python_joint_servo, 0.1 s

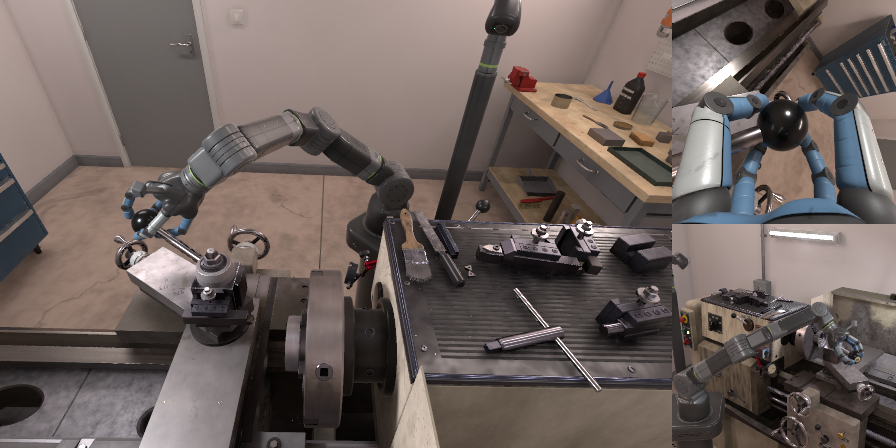R joints 36 51 81 60 84 -81 -25, 722 -117 169, 57 -49 -66, -65 -76 0, 48, tips 0 -35 146, 33 0 145, 0 29 145, -31 0 147. Camera 865 540 633, -58 -53 -62, -70 71 5
arm.servo_j([0.624, 0.884, 1.412, 1.053, 1.473, -1.410, -0.432])
arm.gripper.move(0.048)
arm.move_thumb(0.000, -0.035, 0.146)
arm.move_index(0.033, 0.000, 0.145)
arm.move_middle(0.000, 0.029, 0.145)
arm.move_ring(-0.031, 0.000, 0.147)

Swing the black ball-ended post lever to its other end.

arm.servo_j([0.620, 0.852, 1.391, 1.078, 1.484, -1.501, -0.328])
arm.gripper.move(0.033)
arm.move_thumb(0.000, -0.016, 0.138)
arm.move_index(0.004, 0.000, 0.132)
arm.move_middle(-0.001, 0.002, 0.132)
arm.move_ring(0.000, -0.001, 0.130)
